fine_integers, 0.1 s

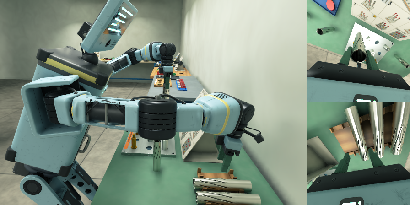R 603 -295 126, -11 9 -99, -24 -97 -6, 57. L 482 238 294, 0 1 -100, 3 -100 -1, 40. Base. Camera 278 -885 542, 11 95 -29, 99 -11 2
60313,-29492,12558,-30355,3704,1804,5660,48222,23832,29428,-31291,-469,-18,4050,0,0,0

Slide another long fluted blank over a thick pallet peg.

60719,-30312,10369,-30996,3088,391,5660,48200,23830,29622,-31279,-472,-27,57,-5,3,-1
